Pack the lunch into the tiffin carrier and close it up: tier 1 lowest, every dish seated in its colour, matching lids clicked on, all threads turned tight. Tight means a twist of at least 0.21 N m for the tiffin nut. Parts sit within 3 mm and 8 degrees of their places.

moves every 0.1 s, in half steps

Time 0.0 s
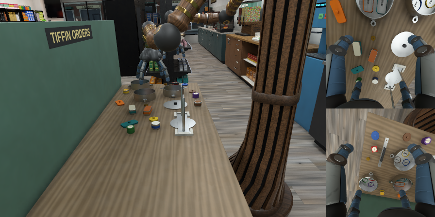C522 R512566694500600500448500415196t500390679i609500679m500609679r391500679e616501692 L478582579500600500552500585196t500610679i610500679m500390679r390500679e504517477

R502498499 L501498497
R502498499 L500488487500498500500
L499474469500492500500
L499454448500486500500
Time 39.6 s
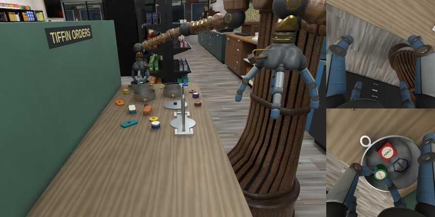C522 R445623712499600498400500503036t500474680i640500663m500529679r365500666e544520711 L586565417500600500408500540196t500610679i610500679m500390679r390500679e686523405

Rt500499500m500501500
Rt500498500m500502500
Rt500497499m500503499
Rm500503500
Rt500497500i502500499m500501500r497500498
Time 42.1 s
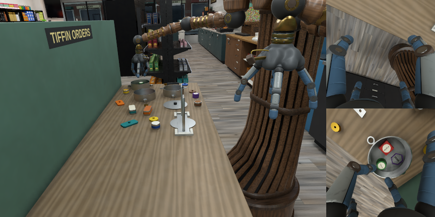C522 R446608715500600499400500504043t500469679i646500658m500531679r359500662e547511717 L585565418500600501409500541196t500610679i610500679m500390679r390500679e685523407

Rr497500497 B495465480
Rr497500497 B493456474
Rr497500497 B492448469
Rr497500497 B491444466
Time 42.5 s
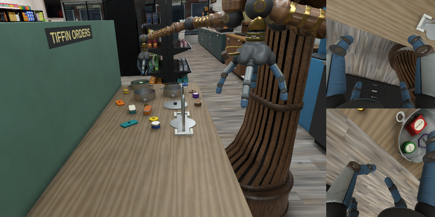C522 R456608749500600498401500512043t500469679i646500658m500531679r362500664e557511742 L572565443500600500412500548196t500610679i610500679m500390679r390500679e671523423

B490442464
Rr495500496 B490443465
Rr494500495 B491445467
B492451470
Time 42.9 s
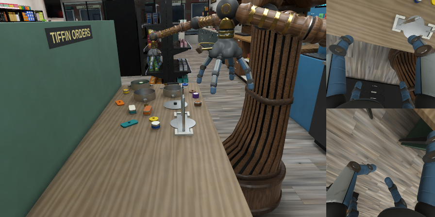C522 R475608794499600498403500522043t500469679i646500658m500531679r361500664e575511776 L558565477500600500418500557196t500610679i610500679m500390679r390500679e654523447

Rr495500496 B493459474
Rr495500496 B495468480
Rr495500496 B497479487
Rr497500497 B498491494
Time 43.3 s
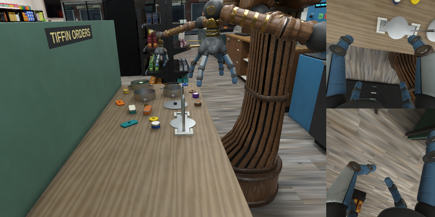C522 R488609820499600498404499528043t500469679i646500658m500531679r356500660e587511795 L551564498500600500421501562196t500610679i610500679m500390679r390500679e645523461

hold
hold
hold
hold
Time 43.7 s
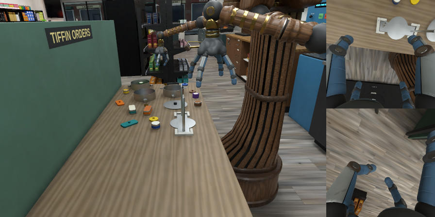C522 R489608819499600498404499529043t500469679i646500658m500531679r355500658e587511795 L551565497500600500421500562196t500610679i610500679m500390679r390500679e645523462

hold
hold
hold
hold
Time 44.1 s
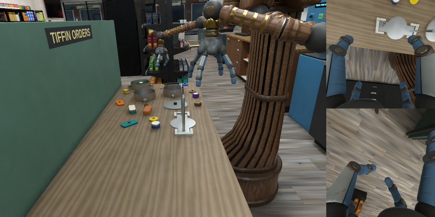C522 R489608820499600498404500529043t500469679i646500658m500531679r354500658e588511796 L551565498500600500422500562196t500610679i610500679m500390679r390500679e645523462

R509496475500494500500
R518498449500486500500
R527498424500478500500e533484512
R535496404500472500500e532484513
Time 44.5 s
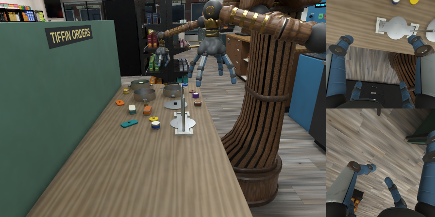C522 R492608810499600498402499519043t500469679i646500658m500531679r354500658e592509797 L551565498500600500421500562196t500610679i610500679m500390679r390500679e645523462

R538496389500466500500e531486511
R540498381500464500500e527486508
R540498376499464498500e516486505
R541498378499464498500e508488502
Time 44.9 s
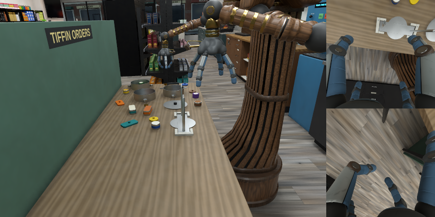C522 R500608785499600500400499493043t500469679i646500658m500531679r354500658e599505800 L551565498500600500421500562196t500610679i610500679m500390679r390500679e645523462

R543500377499464498500e498490501
R541496378497464499500e492492498
R541498378497464499500e486498496
R541498378499464498500e473498492
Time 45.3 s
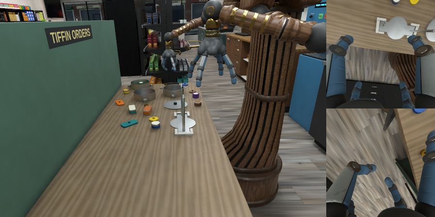C522 R509608758499600500406499466043t500469679i646500658m500531679r354500658e599503800 L551565498500600500421500562196t500610679i610500679m500390679r390500679e645523462

R541500378499464498500e465500489
R541498378497464499500e461502487
R541498378497464499500e452506483
R542498380499464498500e444506480
